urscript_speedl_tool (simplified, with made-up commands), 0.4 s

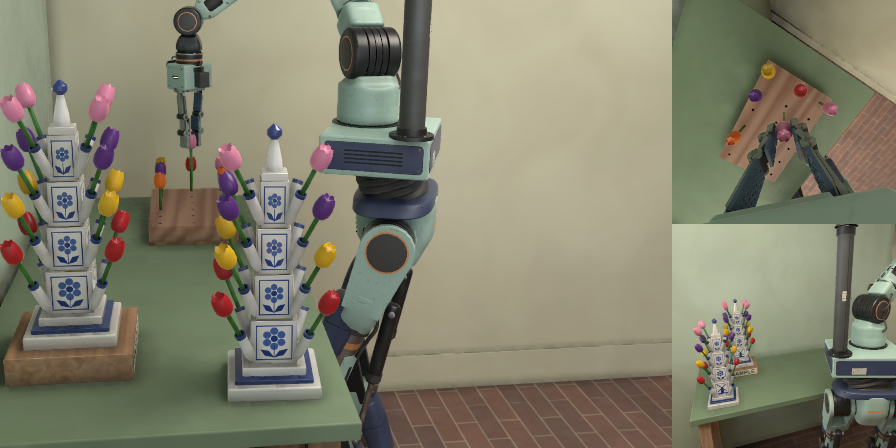R -343 448 2161, 0 100 0, 57 0 82, 24. Base. Camera 643, 1 29 96, 100 -3 0

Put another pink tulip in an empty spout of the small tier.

speedl(in_tool([-0.137, -0.136, -0.117, 0.00, -0.12, -0.03]), a=5)
rq_move(255)
set_base([0.000, 0.000, 0.000])
